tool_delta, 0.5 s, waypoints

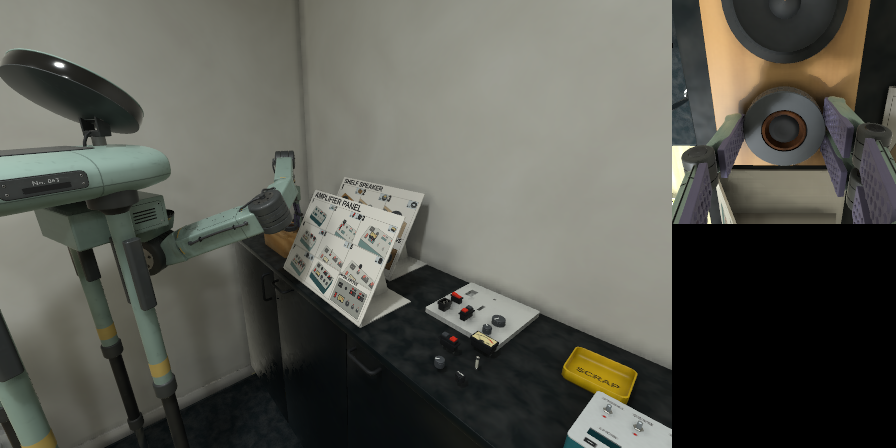R -189 392 1161, 0 100 0, 81 0 59, 56. Base. Camera 509, -1 32 95, 100 2 0

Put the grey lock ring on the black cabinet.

R499500500500499376491 B500500500
